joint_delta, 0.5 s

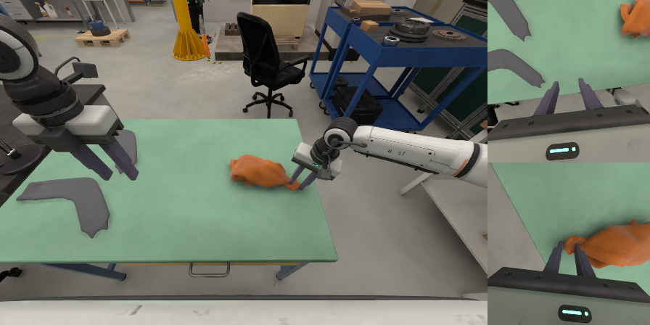R joints 71 45 -91 96 -103 67 78, 481 -190 162, 8 15 -99, 44 88 17, 29. L joints 103 66 -93 120 99 -95 55, 380 286 368, 0 0 -100, 0 -100 0, 50. Torso joints 395. Base. Head 0 52. Camera 145 0 703, 62 0 -78, 0 -100 0

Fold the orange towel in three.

R498492500489505501496492 L500499500499500500500500 B500500500 E499500
